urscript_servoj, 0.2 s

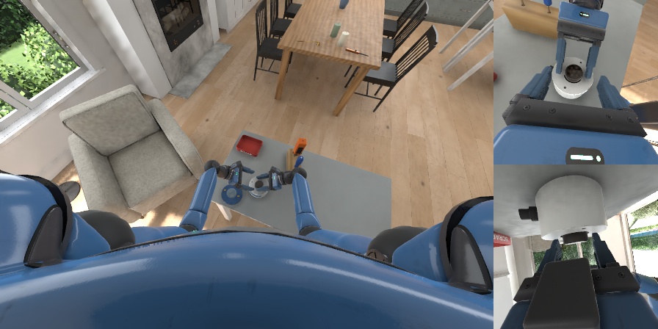R joints 2 3 72 54 -83 76, 433 -49 80, -1 81 -59, -100 -1 0, 61. L joints -6 1 83 55 -81 88, 431 -4 125, 0 -82 -57, -100 0 0, 88. Torso joints 805. Base. Camera 95 3 932, 47 2 -88, 5 -100 0
servoj([0.0409, 0.0553, 1.2535, 0.9512, -1.4564, 1.3311]) # right
rq_move(89) # right
servoj([-0.1056, 0.0107, 1.4457, 0.9671, -1.4175, 1.5429]) # left
rq_move(17) # left
set_torso([0.805])
set_base([0.000, 0.000, 0.0000])

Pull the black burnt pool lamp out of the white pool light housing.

servoj([0.0406, 0.0541, 1.2546, 0.9509, -1.4554, 1.3313]) # right
servoj([-0.1050, 0.0112, 1.4448, 0.9675, -1.4178, 1.5422]) # left
set_base([0.000, 0.000, 0.0001])
